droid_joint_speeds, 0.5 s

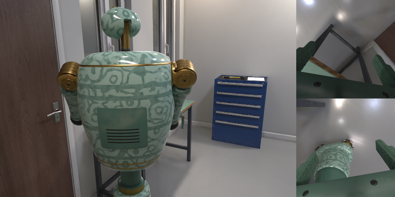R joints 26 -9 10 87 113 140 115, 464 -241 135, 0 0 -100, 0 -100 0, 110. L joints 35 13 -38 86 77 -131 85, 454 135 135, 0 0 -100, 0 100 0, 110. Torso joints 466. Base. Camera -892 -112 669, 97 2 -24, 2 -100 -2

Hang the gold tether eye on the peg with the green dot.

[0.00, 0.00, 0.00, 0.01, 0.00, 0.01, 0.00, 0.00, 0.00, 0.00, 0.00, 0.01, 0.00, -0.01, 0.01, 0.00, 0.000, 0.107, -0.157, 0.066]
